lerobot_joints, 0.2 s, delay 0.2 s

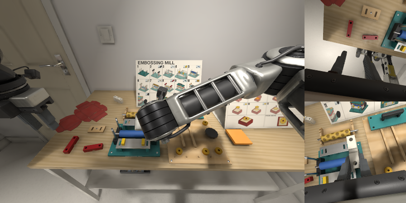R joints 101 15 -101 127 -122 93 115, 389 -9 137, 63 -1 -77, -1 -100 0, 20. L joints 112 80 -93 123 103 -103 44, 332 331 192, 0 -1 -100, 0 -100 1, 43. Torso joints 359. Base. Head 0 37. Camera 127 0 440, 80 0 -61, 0 -100 0
{"right_j1.pos": 101.1, "right_j2.pos": 14.5, "right_j3.pos": -100.6, "right_j4.pos": 126.7, "right_j5.pos": -122.1, "right_j6.pos": 93.3, "right_j7.pos": 114.6, "right_grip.pos": 18, "left_j1.pos": 111.5, "left_j2.pos": 80.0, "left_j3.pos": -93.5, "left_j4.pos": 122.5, "left_j5.pos": 103.1, "left_j6.pos": -102.6, "left_j7.pos": 43.7, "left_grip.pos": 39, "t1.pos": 358.6, "forward.pos": 0.0, "left.pos": 0.0, "turn_left.pos": 0.0, "pan.pos": -0.1, "tilt.pos": 37.3}

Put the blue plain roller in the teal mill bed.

{"right_j1.pos": 100.0, "right_j2.pos": 14.3, "right_j3.pos": -101.8, "right_j4.pos": 126.7, "right_j5.pos": -123.7, "right_j6.pos": 93.0, "right_j7.pos": 115.2, "right_grip.pos": 0, "left_j1.pos": 111.5, "left_j2.pos": 80.0, "left_j3.pos": -93.5, "left_j4.pos": 122.5, "left_j5.pos": 103.1, "left_j6.pos": -102.6, "left_j7.pos": 43.7, "left_grip.pos": 39, "t1.pos": 358.6, "forward.pos": 0.0, "left.pos": 0.0, "turn_left.pos": 0.0, "pan.pos": -0.2, "tilt.pos": 37.3}
